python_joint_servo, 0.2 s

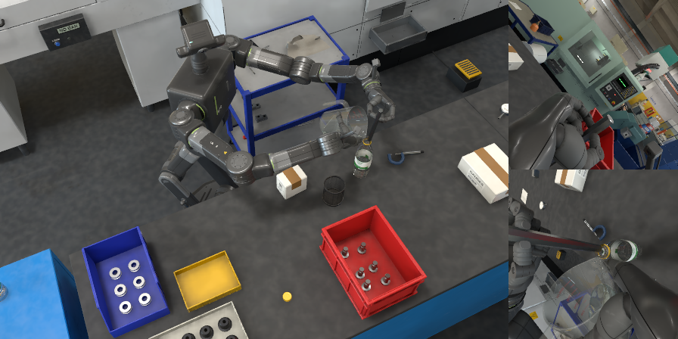R joints 96 29 -84 63 -50 62 -99, 593 -16 252, -26 96 -14, 62 6 -78, 96, tips 14 -10 122, 20 122 113, 3 117 120, -13 113 119, -28 110 99. L joints 82 2 -26 38 89 -53 41, 695 -48 342, -12 -99 -6, -99 11 10, 2, tips 18 -34 106, 19 -57 107, 7 -45 63, -10 -43 56, -22 -42 51. Torso joints 383. Camera 752 -1236 1641, -24 53 -81, 93 36 -5
right.servo_j([1.679, 0.500, -1.459, 1.094, -0.872, 1.081, -1.726])
right.gripper.move(0.096)
right.move_thumb(0.014, -0.010, 0.122)
right.move_index(0.020, 0.122, 0.113)
right.move_middle(0.003, 0.117, 0.120)
right.move_ring(-0.013, 0.113, 0.119)
right.move_little(-0.028, 0.110, 0.099)
left.servo_j([1.426, 0.036, -0.458, 0.671, 1.558, -0.927, 0.713])
left.gripper.move(0.002)
left.move_thumb(0.018, -0.034, 0.106)
left.move_index(0.019, -0.057, 0.107)
left.move_middle(0.007, -0.045, 0.063)
left.move_ring(-0.010, -0.043, 0.056)
left.move_little(-0.022, -0.042, 0.051)
torso.move(0.383)

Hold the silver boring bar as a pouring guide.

right.servo_j([1.681, 0.511, -1.461, 1.120, -0.880, 1.066, -1.718])
right.move_thumb(0.014, 0.026, 0.124)
right.move_index(0.020, 0.112, 0.117)
right.move_middle(0.003, 0.094, 0.125)
right.move_ring(-0.012, 0.106, 0.121)
right.move_little(-0.029, 0.111, 0.098)
left.servo_j([1.433, 0.036, -0.460, 0.669, 1.556, -0.929, 0.719])
left.gripper.move(0.000)
left.move_thumb(0.021, -0.054, 0.095)
left.move_index(0.024, -0.036, 0.090)
left.move_ring(-0.011, -0.043, 0.056)
